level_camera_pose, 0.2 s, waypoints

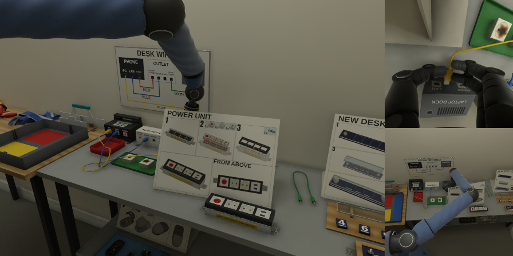R -39 539 1063, -18 98 2, -95 -18 27, 6, tips 0 -15 158, 15 13 159, -15 14 160. Base. Camera 593, 0 38 92, 100 0 0
R490635516482598502405482527006t500500500i500500500m500500500 B500500500

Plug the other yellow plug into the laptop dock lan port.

R494638514483598502405483527000t500512493i500490495m500490495
